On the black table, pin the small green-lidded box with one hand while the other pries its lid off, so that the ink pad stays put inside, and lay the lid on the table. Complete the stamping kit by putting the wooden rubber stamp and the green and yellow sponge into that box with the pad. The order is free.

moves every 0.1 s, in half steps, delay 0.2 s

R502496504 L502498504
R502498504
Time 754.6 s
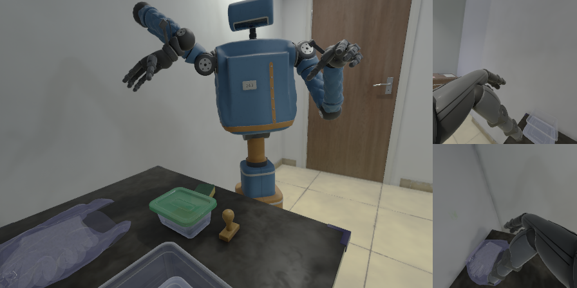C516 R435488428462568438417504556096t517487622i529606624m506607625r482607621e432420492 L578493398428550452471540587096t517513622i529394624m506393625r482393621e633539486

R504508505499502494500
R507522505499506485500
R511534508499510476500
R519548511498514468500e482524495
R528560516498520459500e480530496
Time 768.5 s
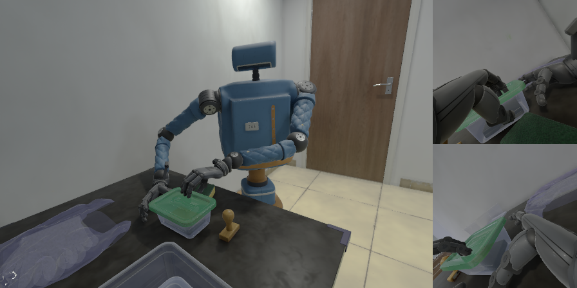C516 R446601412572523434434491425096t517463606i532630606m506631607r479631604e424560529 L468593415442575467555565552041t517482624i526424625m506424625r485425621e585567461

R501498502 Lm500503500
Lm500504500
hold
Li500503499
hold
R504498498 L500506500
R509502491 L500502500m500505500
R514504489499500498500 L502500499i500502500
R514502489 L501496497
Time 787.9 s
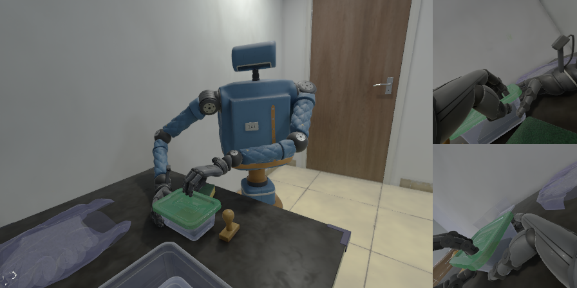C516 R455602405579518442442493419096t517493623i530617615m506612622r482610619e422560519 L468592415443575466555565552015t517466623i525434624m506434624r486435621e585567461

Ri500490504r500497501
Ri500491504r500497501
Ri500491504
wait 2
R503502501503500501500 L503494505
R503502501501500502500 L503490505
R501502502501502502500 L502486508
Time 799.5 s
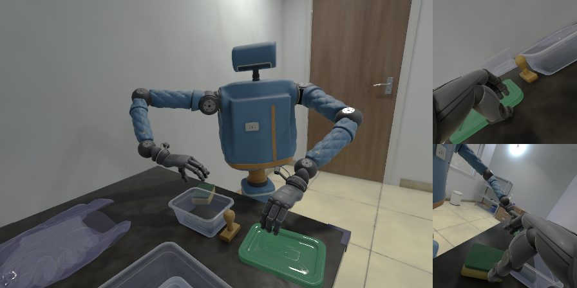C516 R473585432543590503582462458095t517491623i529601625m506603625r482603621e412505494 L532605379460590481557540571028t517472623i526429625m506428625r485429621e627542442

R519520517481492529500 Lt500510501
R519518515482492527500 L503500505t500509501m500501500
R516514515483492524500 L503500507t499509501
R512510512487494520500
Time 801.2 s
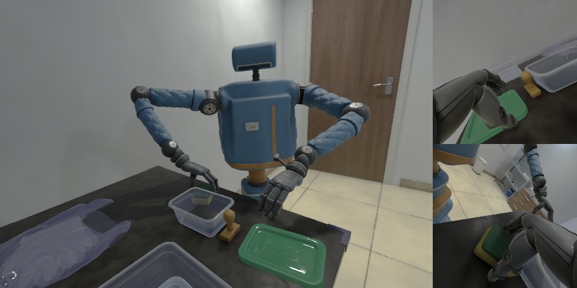C516 R479604436510598483596486476095t517491623i529601625m506603625r482603621e414505485 L531591382451585479548546575062t516493624i527414625m506414625r484415621e633544444

Rt500511500i499493499m500489500r501488500 L461474503497484530500
R502496504t500503500i499493499m500495500r500495500 L461476503497484530500
Rt500503500i500496500m500495500r500495500 L463476502496484529500
Ri500496500m500496500 L469480504496486524500e451554532
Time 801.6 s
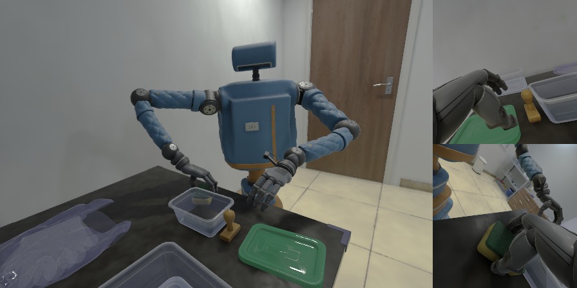C516 R479605435510598483596486476071t517504624i528591625m506591625r484590621e414505485 L521584382437571470527557578063t517493624i527414625m506414625r484414621e627561451

Rt500512500i500497500m500498500r500495500 L477484502497490517500
Rt501522499i499491500m500496500 L486490503497494512500
Rt501524498i499489500m500494500r500496500 L493494503
Rt500516499i499491500r500495500
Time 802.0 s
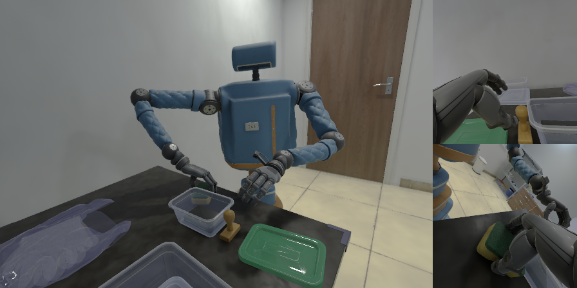C516 R479605436510598483596486476064t517508624i527588625m506588625r484587621e414505485 L514580381429560462510561579062t517493624i527414625m506414625r484414621e619570457

Rt500510499m500494500r501493500
Rt500506499r501492500
Rt500504500i500496500
Rt500503500i500497500
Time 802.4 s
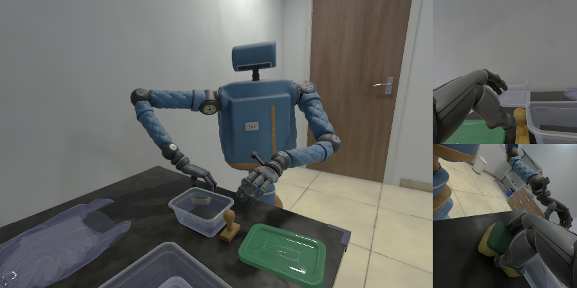C516 R479605436510598483596486476051t517517624i527583625m506584625r484583621e414505485 L514580382429559462509562578062t517493624i527414625m506414625r484414621e618571457

Rt500502500i500498500m500498500r500496500
R502482504i500499500m500499500
R504466505t500503500
R506446508
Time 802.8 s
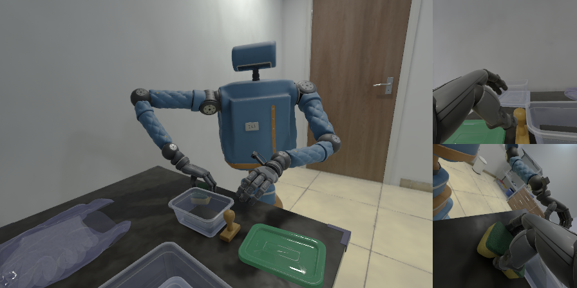C516 R478605436510598483596486476055t517512624i527583625m506583625r484580621e414504485 L514580382429559462509562578062t517493624i527414625m506414625r484414621e618571457

R507430510
R507418510
R507414510
R505420491500506500500t499505500i500499500
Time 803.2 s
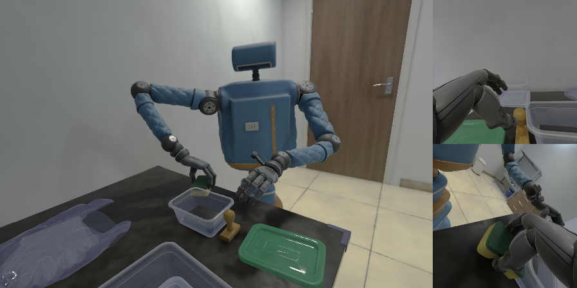C516 R480592437510598483596486476057t517510624i527584625m506583625r484580621e417491490 L514580382429559462509562578062t517493624i527414625m506414625r484414621e618571457

R500432464500514500500
R495458436500520500500
R490486416500526500500
R489500410499530498500
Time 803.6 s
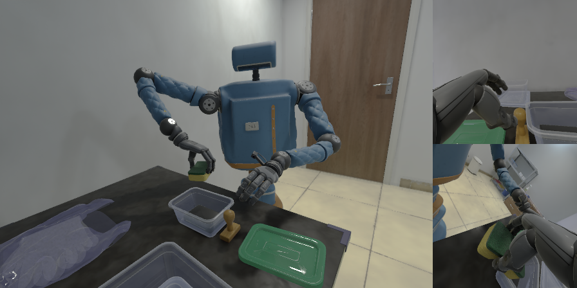C516 R480576432508598482594486469058t517509624i527584625m506583625r484580621e421481491 L514580382429559462509562578062t517493624i527414625m506414625r484414621e618571457

R489502410497530499500
R491502418498526501500
R492500428498522501500
R494500445498518501500
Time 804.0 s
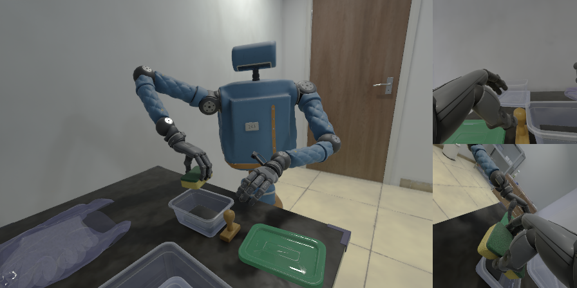C516 R477577411505598481585486450058t517509624i527585625m506583625r484580621e425482479 L513580382429559462509562578062t517493624i527414625m506414625r484414621e618571457

R495498462497512499500
R498498481499506498500
hold
hold
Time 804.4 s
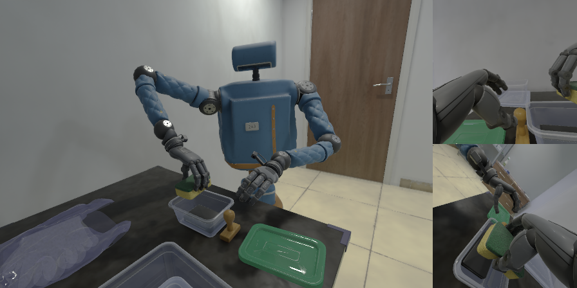C516 R475577400503598480579486440058t517509624i527585625m506583625r484580621e427484474 L514580382429559462509562578062t517493624i527414625m506414625r484414621e618571457

R502496504498500501500
hold
R502504504
R503520501
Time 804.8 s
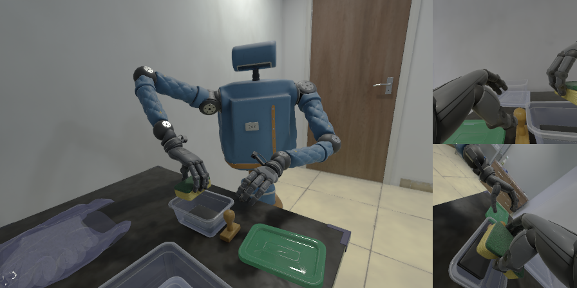C516 R475577400503598480579485440058t517509624i527585625m506583625r484580621e427484474 L514580382429559462509562578062t517493624i527414625m506414625r484414621e618571457

R504536498500498500500
R504546498500496500500
R503550501500496500500
R501546502
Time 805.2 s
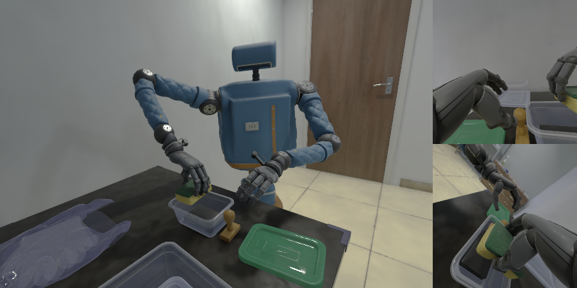C516 R476583399503598480579486441058t517509624i527585625m506583625r484580621e425490471 L514580382429559462509562578062t517493624i527414625m506414625r484414621e618571457

R501540502
R503534501498500501500
R504528503
R502520504
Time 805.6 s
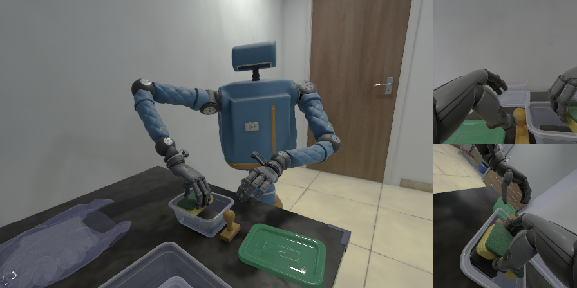C516 R476594399503598480580486442058t517509624i527585625m506583625r484580621e423499468 L514580382429559462509562578062t517493624i527414625m506414625r484414621e618571457

R501514502
R501506502
hold
hold
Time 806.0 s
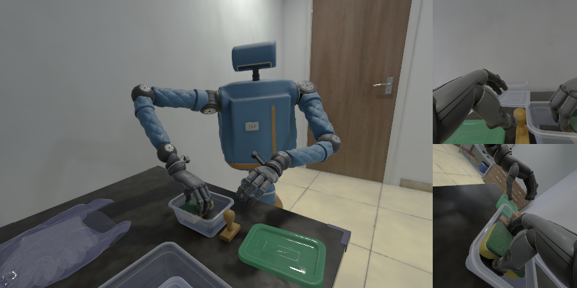C516 R476599399503598480580486442059t517509624i527585625m506583625r484580621e423503468 L514580382429559462509562578062t517493624i527414625m506414625r484414621e618571457

R490498503
R480498501
R476498501
R476498501
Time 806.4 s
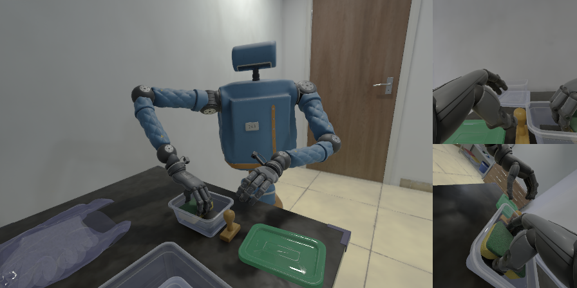C516 R474599399503598480580486442059t517509624i527585625m506583625r484580621e422503469 L514580382429559462509562578062t517493624i527414625m506414625r484414621e618571457

R476496501
R480496501
R489498501
R496498502
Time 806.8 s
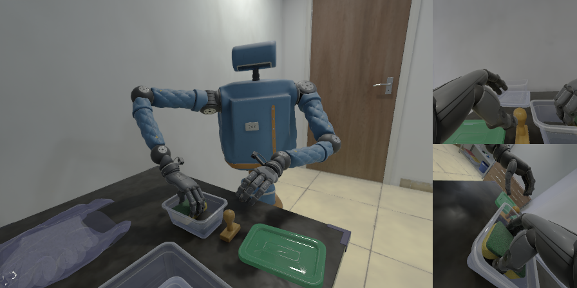C516 R469599399503598480580485442059t517509624i527585625m506583625r484580621e421503471 L514580382429559462509562578062t517493624i527414625m506414625r484414621e618571457

hold
hold
Rt500505500m500499500 L488510499
Rt500501500i500501500m500502500r500502500 L474526493500498500500
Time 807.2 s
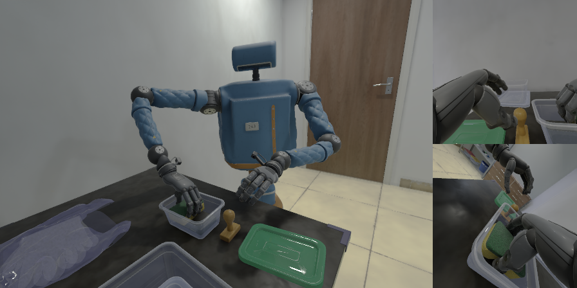C516 R468599398503598480580486442059t517509624i527585625m506583625r484580621e421503471 L514580382429559462509562578062t517493624i527414625m506414625r484414621e618571457

Rt500494500i501507500m500508500r499510500 L466536490
Rt500490500i501510500m500512500r499514500 L466538490e445504506
Rt500491500i501509500m500510500r499512499 L471532492e455494499
R504494503t500493499i500504499m500506499 L478524491e461494501
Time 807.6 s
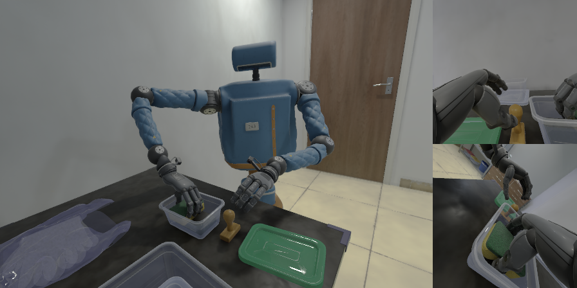C516 R467599398503598480580486442065t517506624i527588625m506587625r484585622e421503471 L509586380429559461508562578062t517493624i527414625m506414625r484414621e610573459

R504480503t500495499m500502499 L483518493e462496505
R502464504 L487516495t500497500i500503500m500503500r500503500e465498506
R504448503t499500500i500501500 L493508499t500495500i499506500m500505500r500505500e478498504
R502440504t500502500m500499500 Lm500505500e489498501
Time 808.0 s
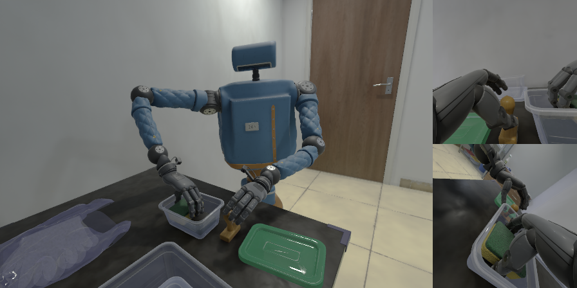C516 R468598398503598480580486442083t517496623i528595624m506597624r483596621e421502471 L503593377429559461508562578062t517493624i527414625m506414625r484414621e602573460

R495440513 Lt500496500i500505500m500505500r500505500
R487446528 Lt500496500i500505500m500505500r500505500
R475456550e488472553 Lt500496500i500505500m500505500r500505500
R464466564 Lt500496500i500505500m500505500r500505500
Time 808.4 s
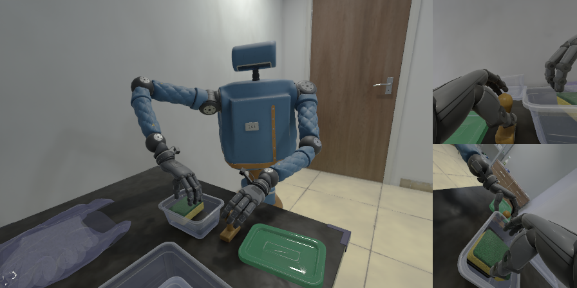C516 R467585400503598480580485442083t517497623i528596624m506596624r483597621e422490477 L502594377429559461508562578051t517487624i526421625m506420625r484420621e599572461

R465472566 Lt500496500i500505500m500505500r500505500
R471476559 Lt500496500i500505500m500505500r500505500
R479484544 Lt500496500i500505500m500505500r500505500
R485488529 Lt500496500i500505500m500505500r500505500
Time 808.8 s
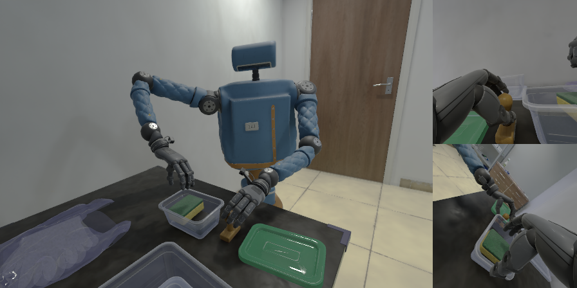C516 R459578413503598479580485442082t517497623i528596624m506596624r483597621e418486493 L501594377429559461508562578039t517483624i526427625m506426625r485426621e599572461

R492492515 Lt500495500i500505500m500505500r500505500
R499496507 Lt500500499i500499500m500505500r500505500
Lt500501500i500499500m500505500r500505500
Lt500496499i500503499m500501499r500505500
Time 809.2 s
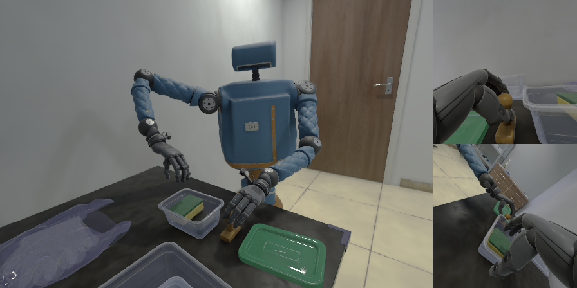C516 R456576418503598479580485442082t517497623i528596624m506596624r483597621e418484497 L502594377429559461508562578031t517480624i525431625m506433625r486433621e599572461

Lt500489499i499506499
Lm500500499
L502486504t500493499m500502499
L502466504t501495499i500503499m500503499e516476474
